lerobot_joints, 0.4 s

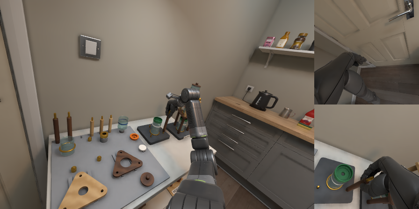R joints -9 66 80 87 46 -95 5, 279 -771 169, 5 -7 -100, 64 -76 9, 11, tips 15 32 125, 22 59 126, 4 58 127, -10 40 66, -21 39 60. L joints 124 16 -53 77 64 -115 50, 568 79 383, 0 0 -100, -100 0 0, 96, tips 15 12 123, 21 -106 124, 4 -106 125, -13 -107 122, -28 -104 102. Torso joints 129. Base. Head -68 17. Camera 162 -90 496, 27 -89 -38, -90 -37 23
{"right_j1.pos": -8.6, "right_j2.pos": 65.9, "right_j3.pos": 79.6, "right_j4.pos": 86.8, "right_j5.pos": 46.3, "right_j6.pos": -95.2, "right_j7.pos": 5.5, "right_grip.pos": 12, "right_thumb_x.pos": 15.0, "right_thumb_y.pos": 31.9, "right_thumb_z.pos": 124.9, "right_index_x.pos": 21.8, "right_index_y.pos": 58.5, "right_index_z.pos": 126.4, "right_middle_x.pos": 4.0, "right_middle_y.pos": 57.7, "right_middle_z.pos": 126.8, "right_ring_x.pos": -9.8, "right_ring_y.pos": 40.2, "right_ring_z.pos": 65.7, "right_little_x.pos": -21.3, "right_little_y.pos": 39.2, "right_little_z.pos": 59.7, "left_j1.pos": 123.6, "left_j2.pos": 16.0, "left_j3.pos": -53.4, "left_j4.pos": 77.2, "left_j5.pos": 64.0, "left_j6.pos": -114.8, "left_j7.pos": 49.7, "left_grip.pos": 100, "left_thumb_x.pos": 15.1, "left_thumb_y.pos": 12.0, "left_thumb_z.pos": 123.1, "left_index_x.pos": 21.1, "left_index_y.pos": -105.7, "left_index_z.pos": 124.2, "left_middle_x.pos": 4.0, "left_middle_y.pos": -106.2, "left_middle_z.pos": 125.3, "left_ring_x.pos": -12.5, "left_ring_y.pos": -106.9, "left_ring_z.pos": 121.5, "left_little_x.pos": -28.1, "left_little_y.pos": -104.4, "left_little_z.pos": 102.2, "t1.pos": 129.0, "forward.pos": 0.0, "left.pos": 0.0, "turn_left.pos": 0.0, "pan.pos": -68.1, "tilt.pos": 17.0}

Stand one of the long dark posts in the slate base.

{"right_j1.pos": -8.6, "right_j2.pos": 65.9, "right_j3.pos": 79.6, "right_j4.pos": 86.8, "right_j5.pos": 46.3, "right_j6.pos": -95.2, "right_j7.pos": 5.4, "right_grip.pos": 22, "right_thumb_x.pos": 15.0, "right_thumb_y.pos": 25.7, "right_thumb_z.pos": 124.9, "right_index_x.pos": 21.0, "right_index_y.pos": 63.5, "right_index_z.pos": 126.5, "right_middle_x.pos": 4.0, "right_middle_y.pos": 61.6, "right_middle_z.pos": 126.7, "right_ring_x.pos": -9.8, "right_ring_y.pos": 40.2, "right_ring_z.pos": 65.8, "right_little_x.pos": -20.6, "right_little_y.pos": 38.8, "right_little_z.pos": 59.5, "left_j1.pos": 123.6, "left_j2.pos": 16.0, "left_j3.pos": -53.4, "left_j4.pos": 77.2, "left_j5.pos": 64.0, "left_j6.pos": -114.8, "left_j7.pos": 49.7, "left_grip.pos": 100, "left_thumb_x.pos": 15.1, "left_thumb_y.pos": 12.0, "left_thumb_z.pos": 123.1, "left_index_x.pos": 21.1, "left_index_y.pos": -105.7, "left_index_z.pos": 124.2, "left_middle_x.pos": 4.0, "left_middle_y.pos": -106.2, "left_middle_z.pos": 125.3, "left_ring_x.pos": -12.5, "left_ring_y.pos": -106.9, "left_ring_z.pos": 121.5, "left_little_x.pos": -28.1, "left_little_y.pos": -104.4, "left_little_z.pos": 102.2, "t1.pos": 128.9, "forward.pos": 0.0, "left.pos": 0.0, "turn_left.pos": 0.0, "pan.pos": -68.0, "tilt.pos": 17.1}
